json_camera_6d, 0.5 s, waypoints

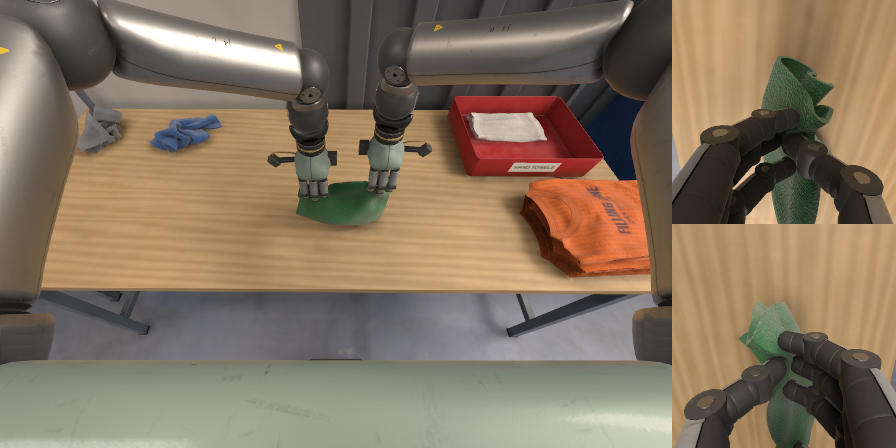R 106 -102 684, -1 54 84, 0 84 -54, 2, tips 0 -7 143, 23 5 144, 0 13 147, -23 5 145. L -50 -81 693, 1 54 84, 1 -84 54, 1, tips 0 9 145, 23 2 144, 0 -9 148, -23 5 144. Base. Head 0 57. Camera 1493, 0 -54 -84
{"right": {"position": [0.106, -0.102, 0.684], "rotation": [1.000, 0.005, 0.004, -0.002, 0.843, -0.538], "gripper": 0.002, "thumb": [0.000, -0.007, 0.143], "index": [0.023, 0.005, 0.144], "middle": [0.000, 0.013, 0.147], "ring": [-0.023, 0.005, 0.145]}, "left": {"position": [-0.050, -0.081, 0.693], "rotation": [-1.000, -0.007, 0.014, 0.014, -0.841, 0.541], "gripper": 0.001, "thumb": [0.000, 0.009, 0.145], "index": [0.023, 0.002, 0.144], "middle": [0.000, -0.009, 0.148], "ring": [-0.023, 0.005, 0.144]}, "base": [0.000, 0.000, 0.000], "head": [0.000, 1.000]}

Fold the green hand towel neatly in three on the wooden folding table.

{"right": {"position": [0.106, -0.139, 0.646], "rotation": [1.000, 0.009, -0.007, -0.011, 0.842, -0.540], "gripper": 0.000, "thumb": [0.000, 0.001, 0.139], "index": [0.023, 0.004, 0.144], "middle": [0.000, 0.003, 0.144], "ring": [-0.023, 0.003, 0.144]}, "left": {"position": [-0.049, -0.121, 0.661], "rotation": [-1.000, -0.007, 0.014, 0.013, -0.841, 0.542], "gripper": 0.000, "thumb": [0.000, -0.005, 0.138], "index": [0.023, 0.003, 0.143], "middle": [0.000, 0.004, 0.143], "ring": [-0.023, 0.007, 0.143]}, "base": [0.000, 0.000, 0.000], "head": [0.000, 1.000]}
